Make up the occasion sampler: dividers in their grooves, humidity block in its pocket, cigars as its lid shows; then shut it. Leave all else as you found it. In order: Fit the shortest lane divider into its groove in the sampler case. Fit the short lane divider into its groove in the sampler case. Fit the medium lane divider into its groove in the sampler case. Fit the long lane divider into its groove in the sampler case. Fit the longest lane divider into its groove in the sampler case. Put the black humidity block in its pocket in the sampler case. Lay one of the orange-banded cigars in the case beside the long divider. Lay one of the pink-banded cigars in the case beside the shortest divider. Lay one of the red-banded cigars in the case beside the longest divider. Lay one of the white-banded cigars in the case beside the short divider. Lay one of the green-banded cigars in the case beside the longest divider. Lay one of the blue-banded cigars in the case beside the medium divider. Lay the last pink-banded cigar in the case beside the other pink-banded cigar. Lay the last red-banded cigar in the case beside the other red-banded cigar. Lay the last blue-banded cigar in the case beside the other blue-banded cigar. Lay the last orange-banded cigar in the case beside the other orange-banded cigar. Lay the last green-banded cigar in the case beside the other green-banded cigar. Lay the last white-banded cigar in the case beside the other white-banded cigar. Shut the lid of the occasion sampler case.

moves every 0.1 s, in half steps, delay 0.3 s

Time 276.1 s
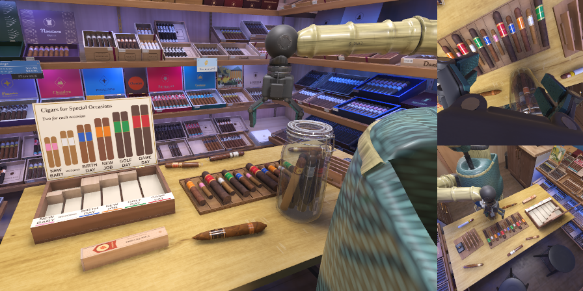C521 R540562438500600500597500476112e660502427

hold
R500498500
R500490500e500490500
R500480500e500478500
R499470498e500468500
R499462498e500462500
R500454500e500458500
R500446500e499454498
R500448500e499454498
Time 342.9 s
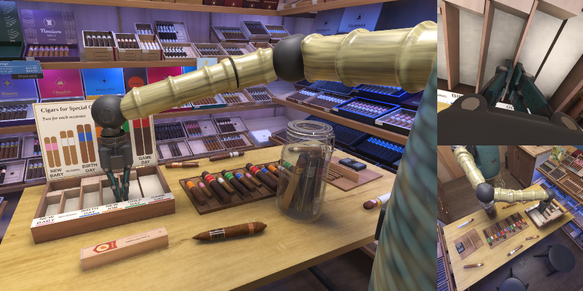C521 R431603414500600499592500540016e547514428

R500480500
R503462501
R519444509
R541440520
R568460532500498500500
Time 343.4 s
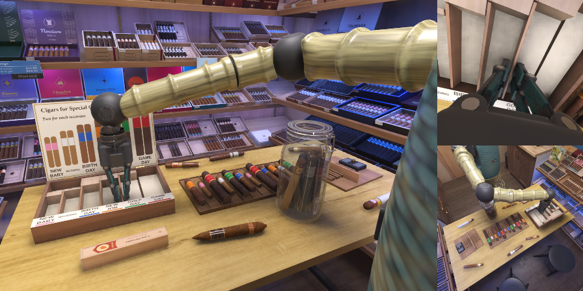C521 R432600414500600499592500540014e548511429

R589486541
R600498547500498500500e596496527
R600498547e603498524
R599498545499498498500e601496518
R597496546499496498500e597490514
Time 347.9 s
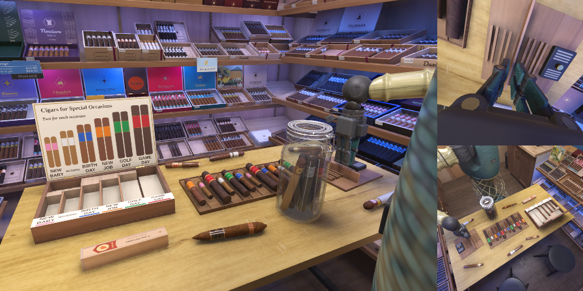C521 R606595460500600500585500552014e701512390

R503542503
R503536501
R502522499
R502508499
R500500500
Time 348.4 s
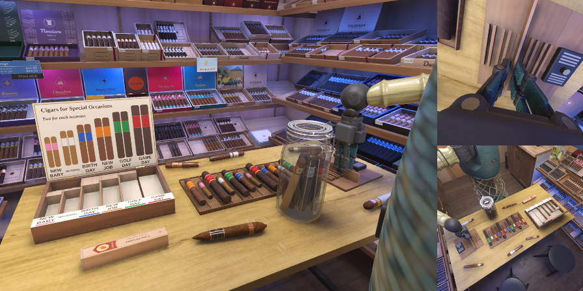C521 R607602461500600500585500552014e700512391

R499498498501498502486
hold
R497496497502500499500
hold
R497494499
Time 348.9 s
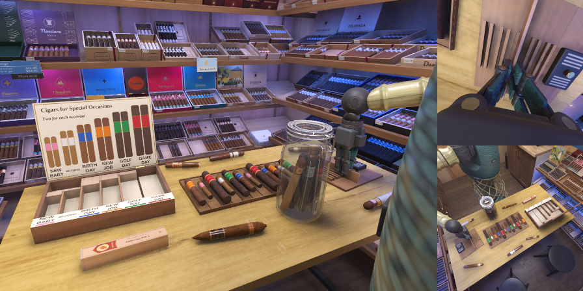C521 R607604461499600500585501553005e700512391

R497478499
R497456497
R494434496
R484422498
R452434499
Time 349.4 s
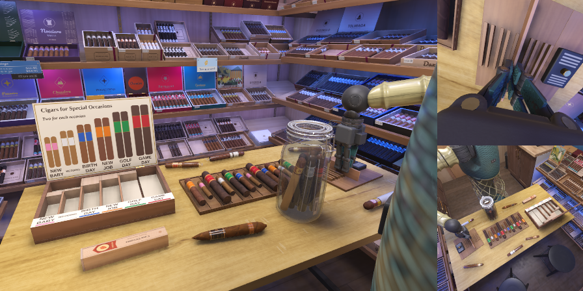C521 R607599461500600501585500553005e701512390

R419456497500502500500
R396480496
R389494494500504500500
R388500493
R388500491501502502500e431490564
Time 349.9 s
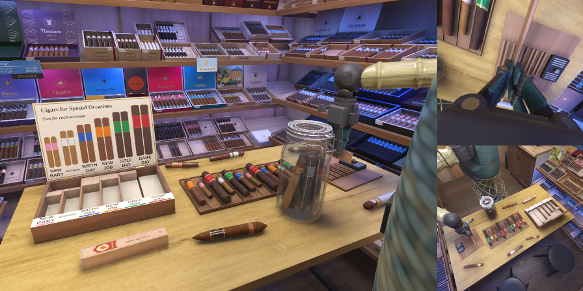C521 R592585460500600501586500552005e694510398

R389502488501502502500
R392502487501504502500e428494556
R392500487e427494554
R395504483501502502500e419492551
R396504481503502501500e421490548
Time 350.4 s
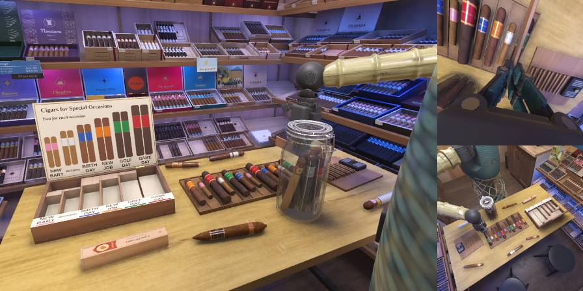C521 R565585457500600501587500550005e678506412

R394500475503502501500
R391498468501504502500
R392500465
R393500467503502501500
R395500468503502501500
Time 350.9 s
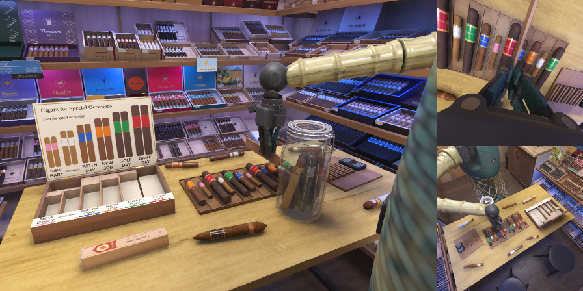C521 R536585452499600502588500547005e655504426

R397498465501502502500
R394498464501502502500e403504523
R394500464501504502500
R397502465
R395498466503502501500
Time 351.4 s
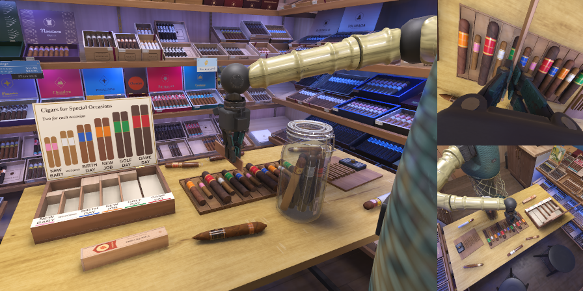C521 R508585442499600503589500545005e629501436

R394500464503502501500
R394500464503502501500e397508502
R397500465501504502500
R397500465502504504500
R397502465
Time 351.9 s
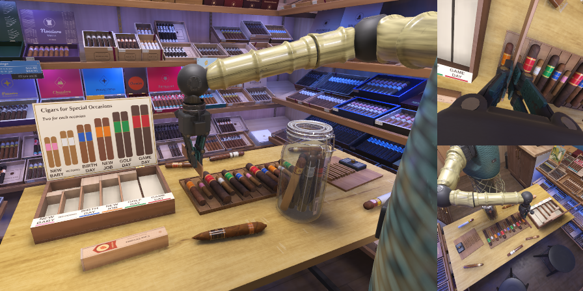C521 R479586433499600504590499543005e600501439

R399504466503502501500
R407508470
R435520480501502502500
R465528489e464524491
R488520496
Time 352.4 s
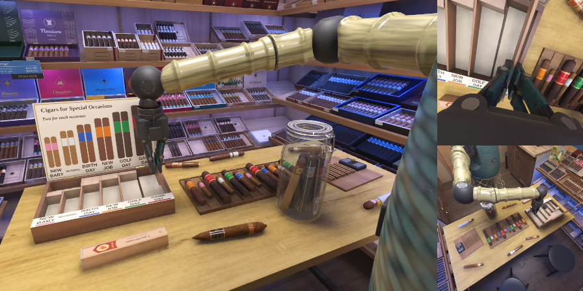C521 R449587422499600505592499540005e567503435

hold
hold
R499500498
hold
R502504499
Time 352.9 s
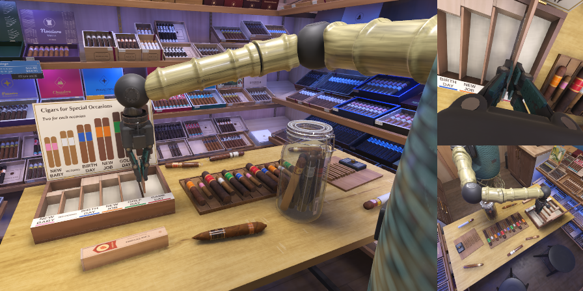C521 R445591421498600505592500540005e562506434

R503506497
R502508495
R500508496
R501508497
R501508497
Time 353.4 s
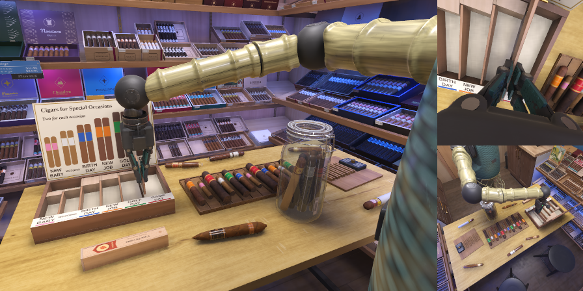C521 R445592420498600505592500540005e562506434

R502506495
R500506496
R501504497
R501504497498500501500
R501504497497500499500
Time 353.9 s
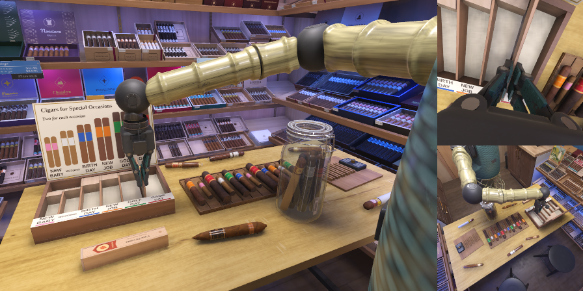C521 R445594419498600505592500540005e562507434

R499508498497500497500
R499510498495500498500
R499512498495500498500
R499512498
R499512498497500499500
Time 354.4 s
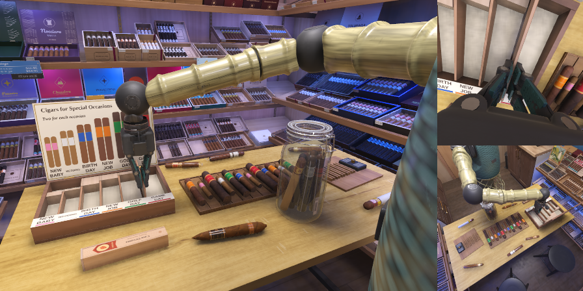C521 R445596420499600503592500540005e562508434

R497512499497500499500
R497512499497500497500
R499512498497500499500
R500512500
R500510500
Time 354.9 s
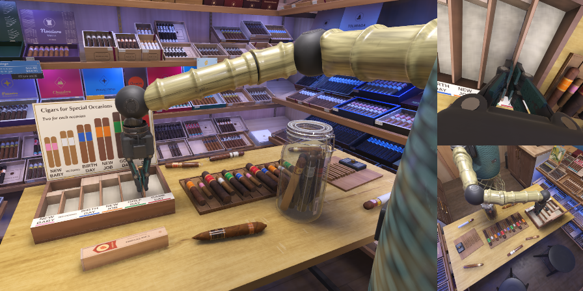C521 R445599420500600499592500539005e560511433

R499510498
R499506498
R500504500
R502502499
R502502499
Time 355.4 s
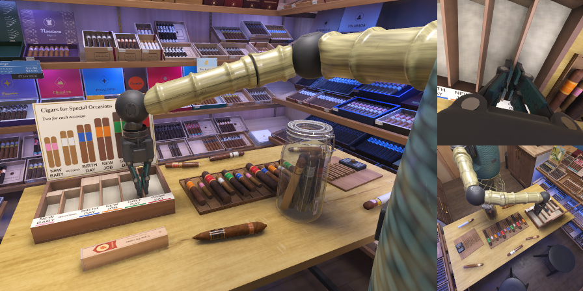C521 R445602420500600499592500539005e560512433

R502502499
R499506498503500501500
R499508498
R499508498
R499506498
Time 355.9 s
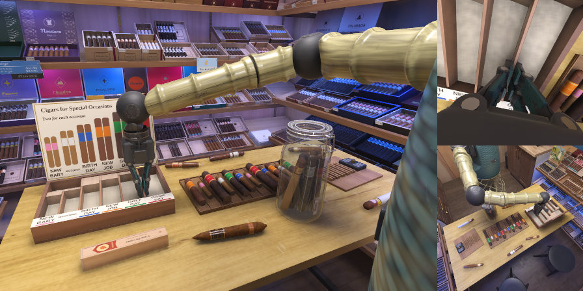C521 R445602420500600499592501540005e560512433

R499504498
hold
hold
R499502498500500500510
R499502498500500500508
hold
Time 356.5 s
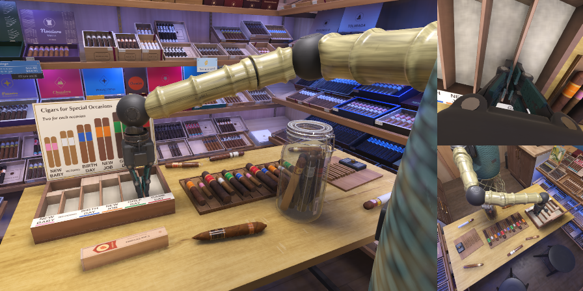C521 R445604420500600500592501540005e560513433

hold
R500494500
R500478500
R503458503
R521442509500504500500e530474509
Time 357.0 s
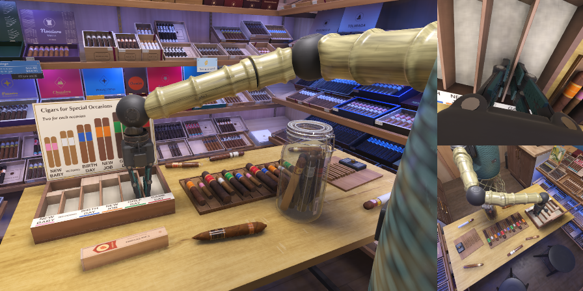C521 R445604419500600500592501540014e560513433

R541440515500510500503e549476514
R569462525500516500500
R589484536500520500500
R601498538499522498500
R601500538499524498504
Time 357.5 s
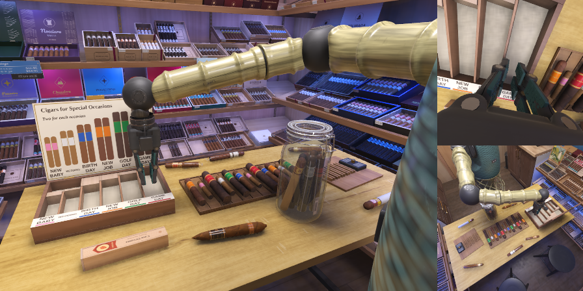C521 R451592422499600500594501535017e566508435

R601500538499524498500
R601498538500522500500e599504504
R601498538500522500500
R601500538499524498504
R599500539499524498500
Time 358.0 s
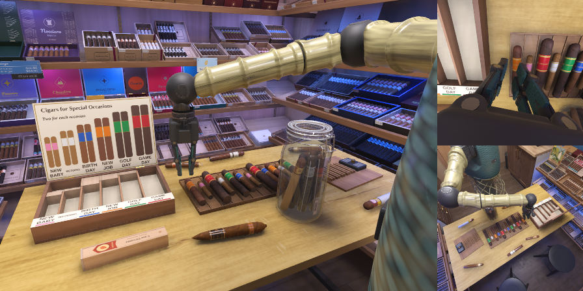C521 R480591434499600500599501513021e598505439

R598498537499522498500
R600498536500522500500e597502483
R601498538500522500503e597508479
R601498538499522498500
R600496536499524498500
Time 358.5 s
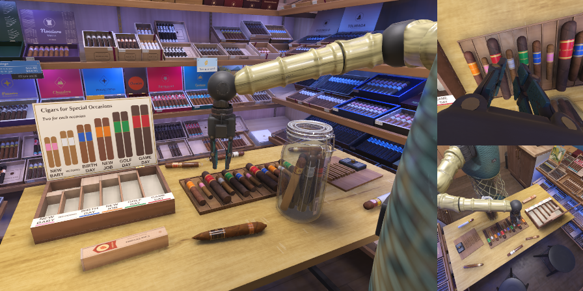C521 R507591445499600500600501491025e624504437

R599496534499524498500
R600498532499522498500
R602500531500522500500
R602498531502524499500
R602498531501524497500
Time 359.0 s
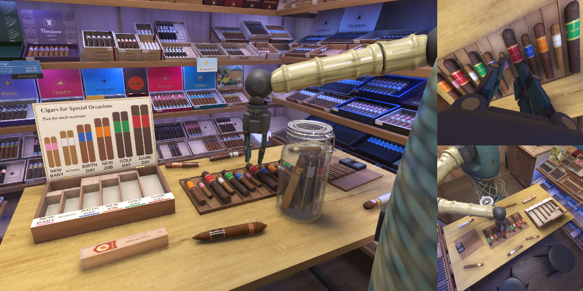C521 R534590455500600499595500470028e649505429

R601498529499522498500
R603498528500522500500
R602498527500522500500
R602498527501522497500
R602498527501524497500
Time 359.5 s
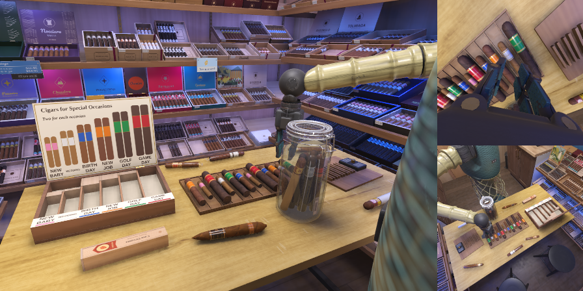C521 R562590464499600500587500450028e671506417

R602498527500524500500
R605498528500522500500
R605498528501522497500
R602498527501522497500
R602496527499524498500
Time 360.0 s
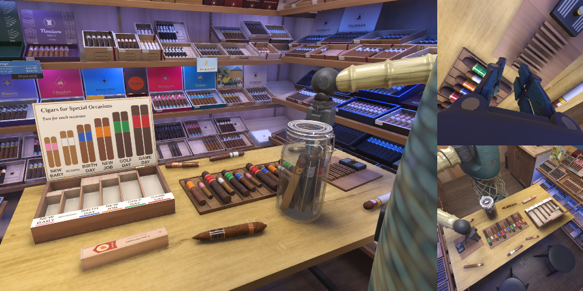C521 R590590472499600500574501433028e688509404

R600498525500524500500e536504461
R595504525502522499500e533498465
R583512522501518497500
R553524512501512497500
R521528504
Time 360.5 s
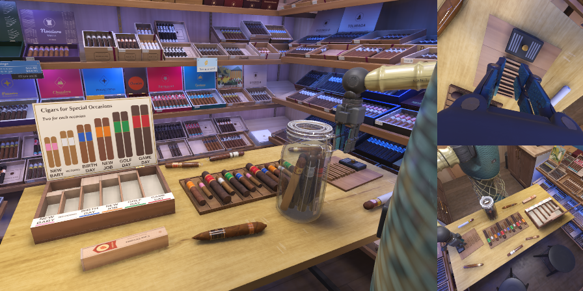C521 R616590479499600500559500420028e697511394

R503518497
hold
hold
hold
R493496494500502500500
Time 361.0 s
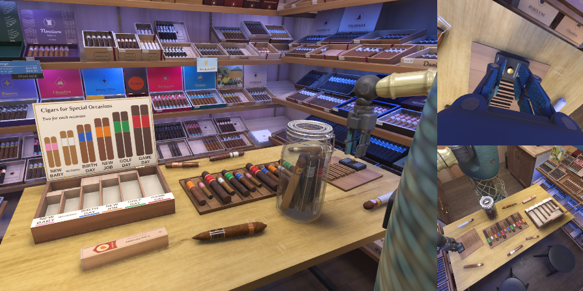C521 R627596483500600500553500415028e700511391

hold
R495506493
R495522493
R496534495
R498536496
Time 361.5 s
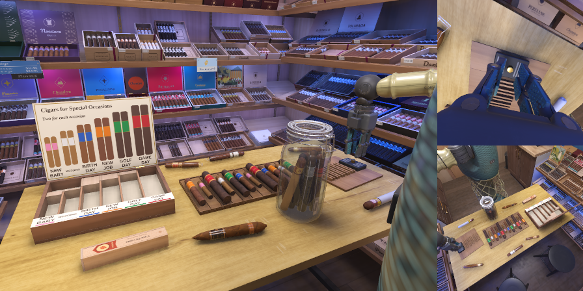C521 R626596482500600500553500415028e701511390

R499526498
R499512498
hold
R499502498500500500472
hold
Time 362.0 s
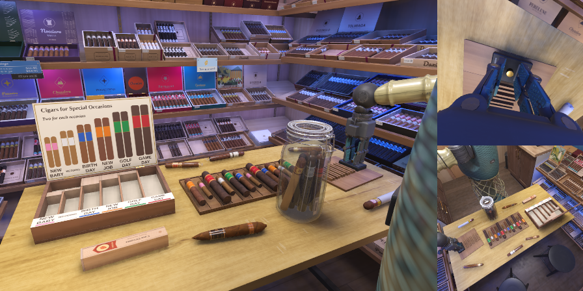C521 R626603482500600500553500415028e700511391

hold
hold
hold
R499488498
R499468498
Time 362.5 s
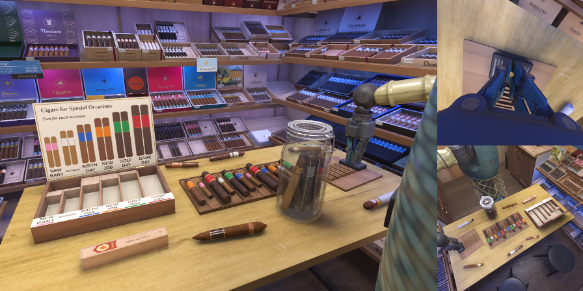C521 R626603482500600500553500415009e700511391

R492446497
R481430495500498500500
R452436490500492500500
R420458479500486500500
R398480473502484499500
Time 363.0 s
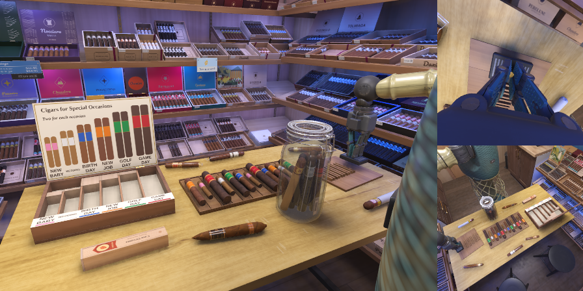C521 R625595481500600500553500415008e701511390

R390492470503482501500
R389498468503480501500
R390500470501482502500
R389502473501482502500
R391502472501480502500
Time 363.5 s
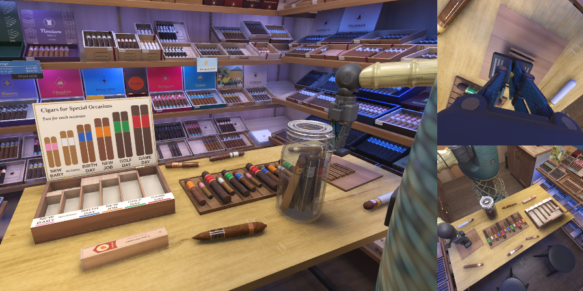C521 R602587475500600502564502423008e695510397

R393500471503482501500
R393500473503482503500
R394502475502482504500
R397504476501482502500
R397504478501482502500e438512543
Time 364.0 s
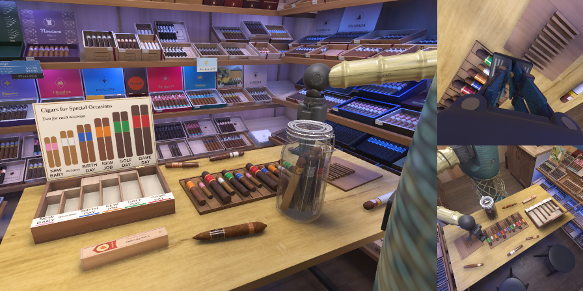C521 R570586466499600504577504437008e677505413

R399502477502480504500
R401504476502482504500
R394498475503482503500
R387496469503482501500
R387496467503482501500
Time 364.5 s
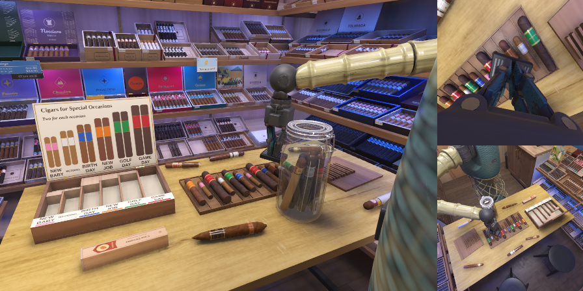C521 R542587459496600505587506451008e657505425

R389496468503482501500e414502532
R393496471503480501500
R396500474503480503500
R397502476503482503500
R393498471503482503500
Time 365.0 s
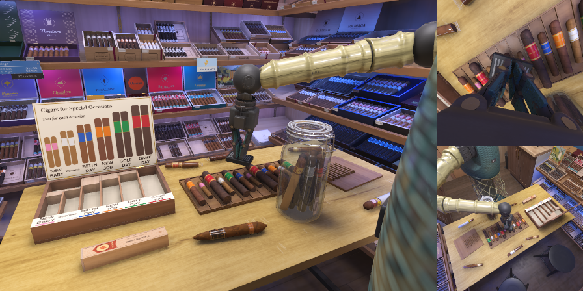C521 R514586452495600506594507465008e637504433

R389496468503482501500
R390496470503482501500e400502509
R393498473503482501500e400508505
R393500473503482503500e405504501
R393496471503482503500e399504497
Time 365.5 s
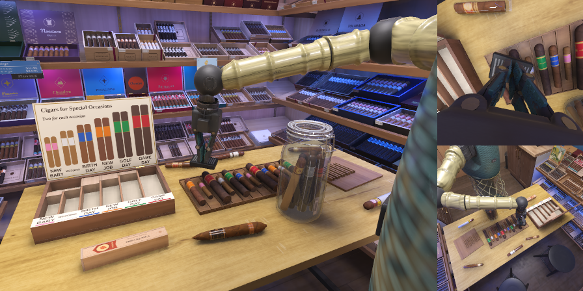C521 R483586443492599507598509484008e605503439

R393498471503480501500
R393500471503480501500
R391498474503482503500
R391498474503482503500
R393498471503482503500e403510476
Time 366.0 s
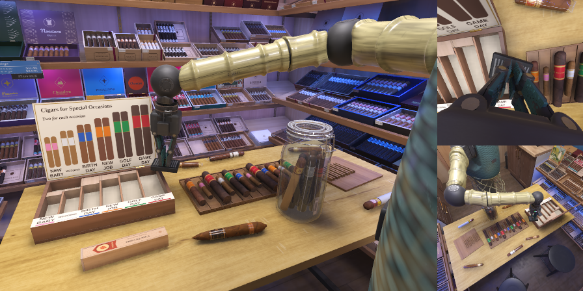C521 R457586436491599508600509500008e583504438

R393498471503482503500
R393498473503482503500
R393498473503482503500
R393498471503482503500
R391498472505482502500
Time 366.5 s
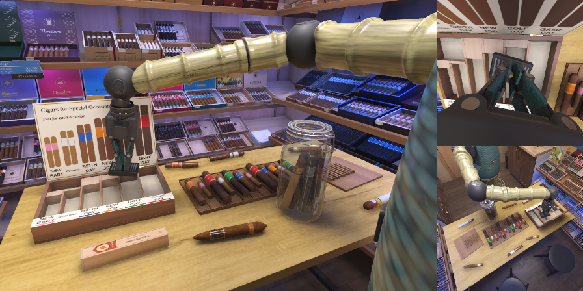C521 R425586428488599508598511519008e550506430

R394500475505482502500
R399502477503482503500
R419510488503486503500
R444520502503492501500
R471518508
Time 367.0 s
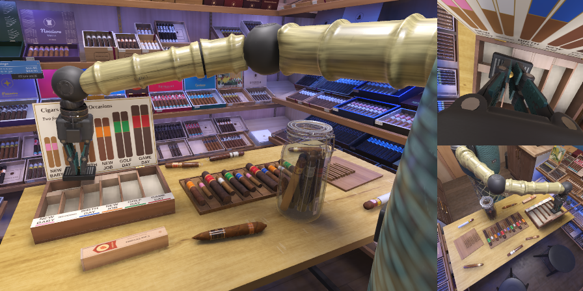C521 R396586420485599508593511535008e523509415

R490508506501498502500
hold
hold
hold
hold
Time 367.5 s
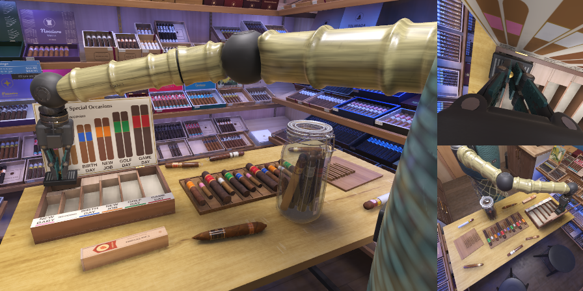C521 R388590420485598508591511540008e515512409

hold
R505500502
hold
R503500503
hold
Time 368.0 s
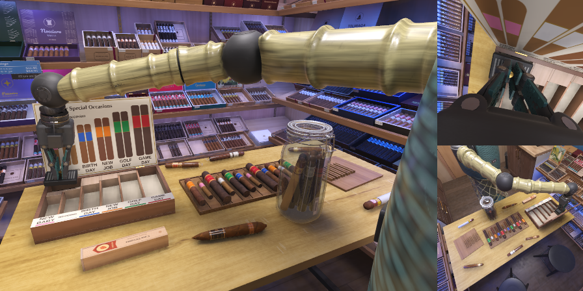C521 R388590421484598508591511540008e516512409

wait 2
R500502500
R499506498499502498500
R499508498
R498508501
R502506499502500499500
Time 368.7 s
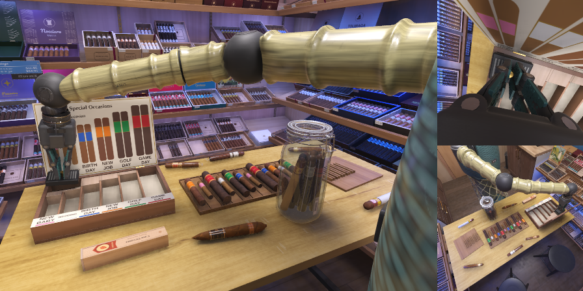C521 R389590421484598508591511540008e516513410

R506504498
R506502498
R507502497
R503504497498500496500
R498506501494500490500
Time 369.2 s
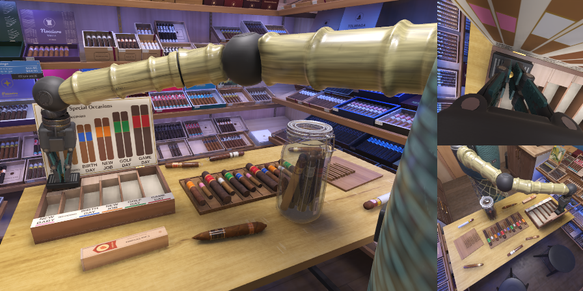C521 R389592421486599509592510539008e516513409

R496508502492498486500
R496510502493498488500
R496508502495500489500
R496508502496500491500
R496510500496500491500
